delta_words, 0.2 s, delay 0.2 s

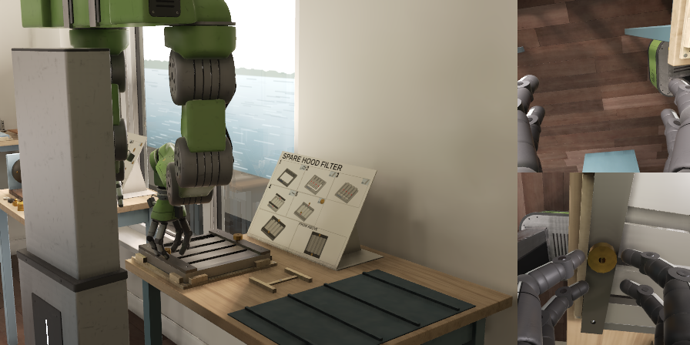R -245 566 1716, 0 100 0, 70 0 72, 36, tips 19 -26 147, 18 26 147, -18 25 146, -18 -25 146. L -464 478 1958, 0 100 0, 47 0 -88, 126, tips 18 74 147, 18 -74 147, -18 -74 147, -18 74 147. Base. Camera 626, 0 20 98, 100 0 0

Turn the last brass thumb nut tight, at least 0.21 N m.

R left 3 near 2 cw 11 close 26t500510498i500487497m500488498r500511498 L right 0 B500500500
